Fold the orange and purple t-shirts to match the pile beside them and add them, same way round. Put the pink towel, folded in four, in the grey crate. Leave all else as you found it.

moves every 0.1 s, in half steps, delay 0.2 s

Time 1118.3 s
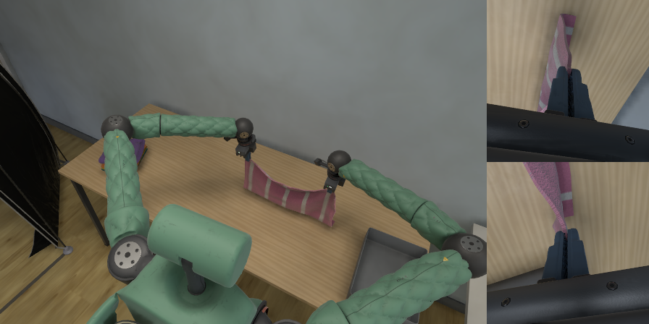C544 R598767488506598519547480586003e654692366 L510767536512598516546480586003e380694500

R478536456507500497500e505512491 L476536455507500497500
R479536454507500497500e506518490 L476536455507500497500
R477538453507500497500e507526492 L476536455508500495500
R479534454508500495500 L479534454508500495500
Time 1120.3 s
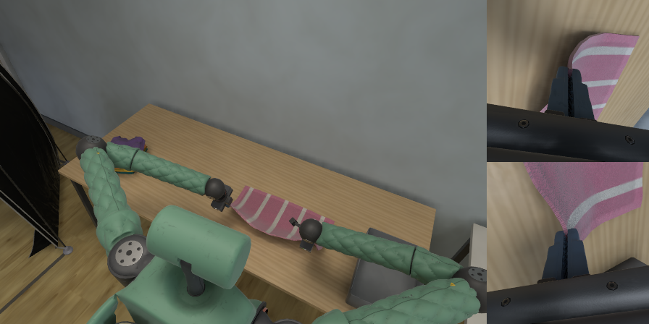C544 R576799447516591537544459580003e661709352 L488799495522591534543459581003e356711490

L500496496
hold
hold
hold
hold
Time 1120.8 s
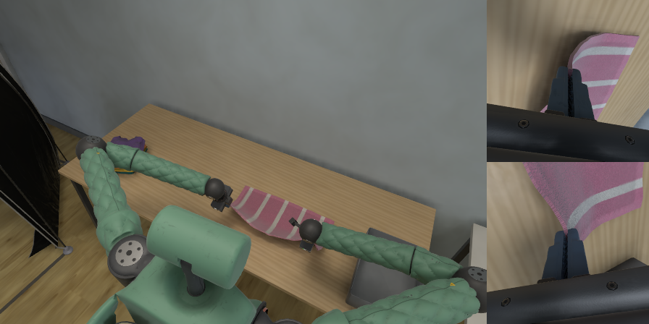C544 R576799447516591537544459580003e661709352 L487799495522591534543459581003e356711490

R506500506496500502500 L502500508496500502500
R513502513490500505500 L503504518490500505500
R522504522483500509500 L507506530482502510500
R525506529479500511500 L510506537478502513500
R527506537476500513500e491490530 L516504543477500514500
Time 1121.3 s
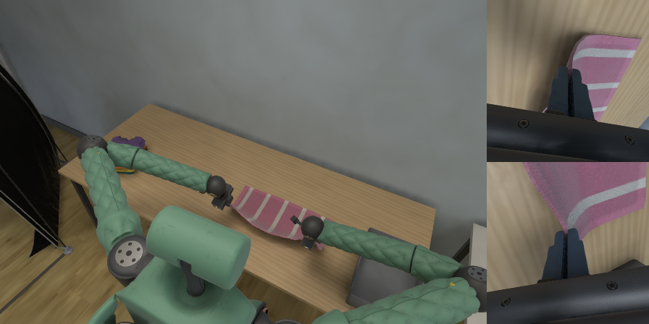C544 R578800449514593533545465582003e661709353 L488800497520593530544465583003e357711490

R526506542475500515500e485494540 L520502545476500513500
R525504543475500515500e486498543 L524502545476500513500e564490529
R526508542475500515500 L524506542473500514500e566496530
R525502543475498515500 L525502543473500514500e576496532
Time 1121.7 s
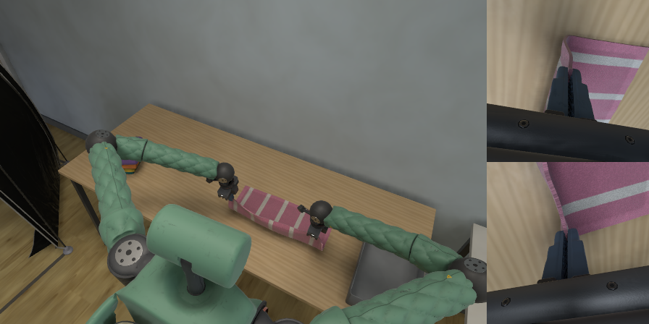C544 R583802457505599516548484587003e659706357 L491802507511599512547484587003e364708494

R526506542472498516500 L524506542472500516500
R524506542472500516500 L524506542472500516500
R525508541472500516500 L524506542472502516500
R525510541470500515500 L524508542472502516500
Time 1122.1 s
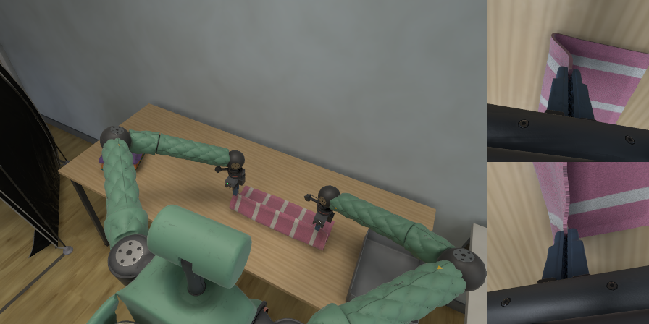C544 R588803467493600496547507588003e656707366 L497804517500600492548507588003e377707500

R525510541470500515500 L523510540471500517500
R522512537472498516500 L520512536474500517500e593522524
R520516536472498516500 L520514536472500516500e599528522
R520518533472500516500 L520516536472500516500e601538519
